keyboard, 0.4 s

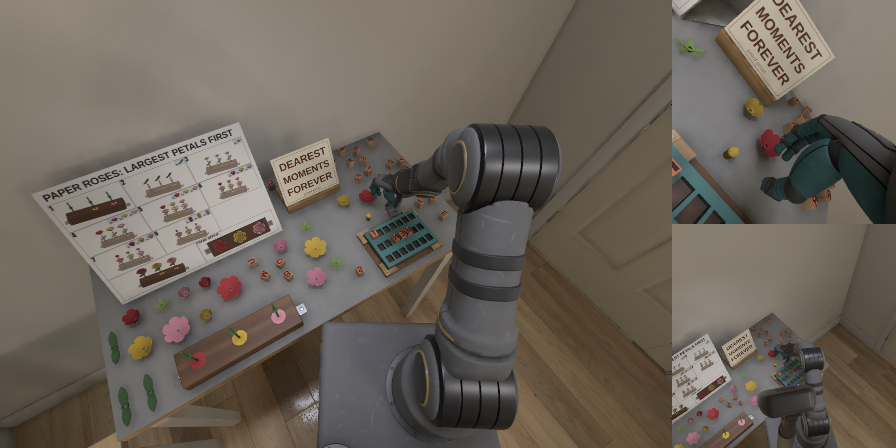R 125 670 510, 6 100 6, -56 -1 83, 31, tips 12 18 104, 20 61 106, 5 62 106. Base. Head 1 57. Camera 737, 0 84 54, 100 0 0

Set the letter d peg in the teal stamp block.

> d23 f5 w91 i2 l4
